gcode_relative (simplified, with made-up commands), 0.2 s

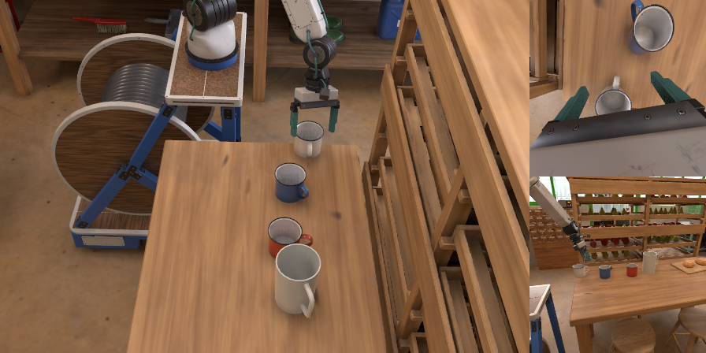R 554 -465 897, -2 -35 -93, -93 -35 15, 110. Camera 394 -1707 2012, 2 69 -73, 100 1 3

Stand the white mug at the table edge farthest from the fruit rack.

G91 G1 X2.8 Y-2.8 Z-14.3 A1.9 B-3.8 C-9.0 S110.0
